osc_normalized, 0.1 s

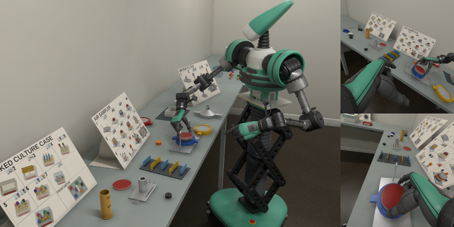R 509 -1 71, -19 37 -91, 91 42 -2, 59, tips 15 -4 125, 15 93 125, 6 45 62, -10 42 56, -22 42 51. L 378 290 181, 0 -82 -57, -100 0 0, 68, tips 15 9 124, 15 -103 124, 6 -44 74, -10 -40 66, -21 -39 60. Base. Camera 1244 1450 828, -38 -85 -36, -91 41 -1

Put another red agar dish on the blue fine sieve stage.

[-0.001, -0.001, -0.021, 0.000, 0.000, 0.000, 0.09, 0.000, 0.000, 0.000, 0.000, 0.000, 0.000, 0.000, 0.000, 0.000, 0.000, 0.000, 0.000, 0.000, 0.000, 0.000, 0.000, 0.000, 0.000, 0.000, 0.000, 0.000, -0.42, 0.000, 0.000, 0.000, 0.000, 0.000, 0.000, 0.000, 0.000, 0.000, 0.000, 0.000, 0.000, 0.000, 0.000, 0.000, 0.000, 0.000, 0.000]
